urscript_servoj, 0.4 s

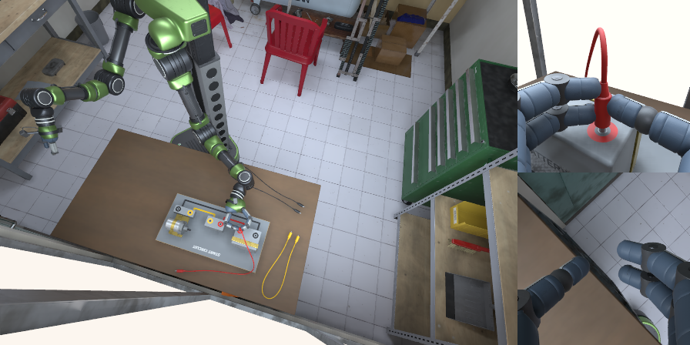R joints -33 49 81 18 -91 117, 682 157 1098, 45 -8 -89, 2 -99 10, 23, tips 0 -21 145, 12 19 146, -12 19 146. L joints 95 15 84 85 -67 7, 186 881 990, 36 93 1, 93 -36 -6, 5, tips 0 11 127, 12 -10 130, -12 -12 130. Torso joints 589. Base. Camera 293 1099 2095, -27 -33 -91, -83 56 4
servoj([-0.5731, 0.8596, 1.4068, 0.3106, -1.5927, 2.0499]) # right
rq_move(208) # right
set_thumb([0.000, -0.021, 0.145]) # right
set_index([0.012, 0.019, 0.146]) # right
set_middle([-0.012, 0.019, 0.146]) # right
servoj([1.6596, 0.2599, 1.4634, 1.4775, -1.1636, 0.1257]) # left
rq_move(245) # left
set_thumb([0.000, 0.011, 0.127]) # left
set_index([0.012, -0.010, 0.130]) # left
set_middle([-0.012, -0.012, 0.130]) # left
set_torso([0.589])
set_base([0.000, 0.000, 0.0000])

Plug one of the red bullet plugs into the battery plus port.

servoj([-0.5734, 0.8601, 1.4056, 0.3103, -1.5923, 2.0499]) # right
rq_move(207) # right
set_index([0.012, 0.020, 0.147]) # right
set_middle([-0.012, 0.020, 0.147]) # right
servoj([1.6579, 0.2602, 1.4533, 1.4806, -1.1610, 0.1166]) # left
rq_move(255) # left
set_thumb([0.000, 0.002, 0.121]) # left
set_index([0.012, -0.001, 0.125]) # left
set_middle([-0.012, -0.002, 0.125]) # left
set_base([0.000, 0.000, -0.0004])
